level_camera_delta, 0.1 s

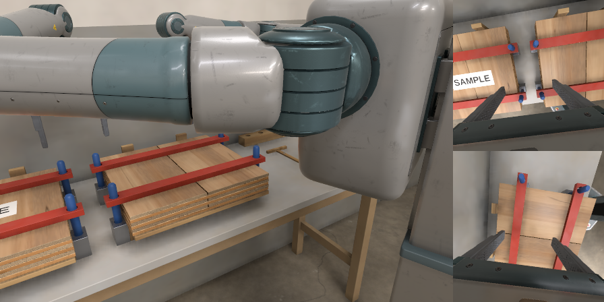R -153 275 941, 0 100 0, 52 0 -85, 128. L -376 258 721, 0 100 0, 86 0 51, 128. Base. Camera 524, -1 39 92, 100 2 0

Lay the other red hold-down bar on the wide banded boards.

done
